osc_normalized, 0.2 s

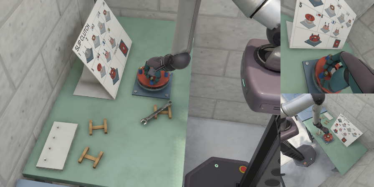R 470 -136 955, 8 -8 -99, 71 -70 11, 28, tips 15 26 125, 24 68 125, 6 68 125, -10 40 66, -22 39 59. Base. Camera 360 815 1875, 12 -68 -73, -99 -17 0

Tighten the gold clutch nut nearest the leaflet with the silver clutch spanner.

[0.000, 0.000, 0.000, 0.000, 0.000, 0.000, 0.63, -0.001, 0.039, -0.006, 0.000, -0.027, -0.003, 0.000, -0.026, 0.000, 0.000, 0.000, 0.000, 0.000, 0.000, 0.000, 0.000, 0.000, 0.000]
